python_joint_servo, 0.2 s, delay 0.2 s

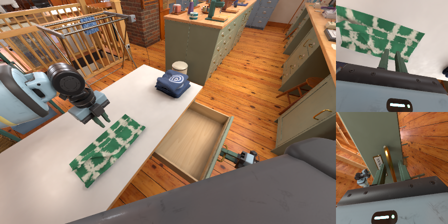R joints -9 50 -8 91 -8 43 -52, 336 -361 702, 74 65 -16, -12 -11 -99, 34. L joints 115 37 -92 98 92 -84 -74, 519 160 920, -1 -7 -100, 71 -71 5, 18. Torso joints 413. Base. Head -15 50. Camera 185 -20 1315, 62 -17 -77, -26 -97 0
right.servo_j([-0.161, 0.874, -0.140, 1.586, -0.132, 0.753, -0.913])
right.gripper.move(0.034)
left.servo_j([2.014, 0.649, -1.611, 1.710, 1.600, -1.465, -1.298])
left.gripper.move(0.018)
torso.move(0.413)
base.move(0.000, 0.000, 0.000)
head.move(-0.261, 0.873)

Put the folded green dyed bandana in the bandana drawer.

right.servo_j([-0.271, 0.897, -0.064, 1.579, -0.099, 0.825, -0.922])
left.servo_j([2.014, 0.648, -1.611, 1.709, 1.600, -1.465, -1.299])
